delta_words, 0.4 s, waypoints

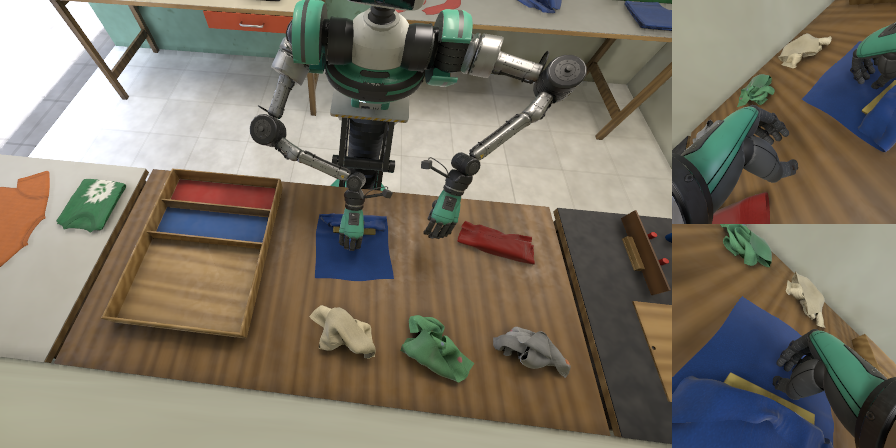R 74 943 441, 0 100 -9, -8 -9 -99, 15, tips 15 32 125, 21 62 125, 4 62 126, -12 63 121, -28 64 109. L 307 850 460, -9 100 2, 29 0 96, 40, tips 14 -19 125, 21 -74 126, 4 -74 125, -13 -74 121, -28 -77 109. Base. Camera 962, 1 88 48, 100 -1 0

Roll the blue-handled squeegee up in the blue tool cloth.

R left 1 down 2 near 6 tipnear 2 close 1t500501500i500500500m500500499r500500500l500500500 L right 0 close 1t500500500i500500500m500500500r500500500l500500500 B500500500
